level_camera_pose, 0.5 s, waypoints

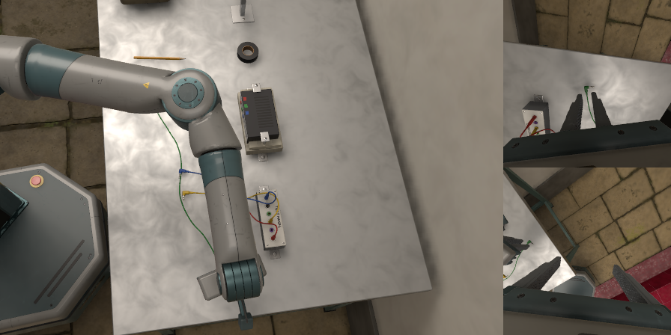R -103 966 -62, 0 100 0, -53 0 -85, 128. L 33 1142 180, -8 98 19, -91 0 -41, 22. Camera 1179, 8 93 36, 100 -8 0
R474742234500600500447500415128 L508786295492598519409500459022

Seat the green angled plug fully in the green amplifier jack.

L508792295492598519409500460022
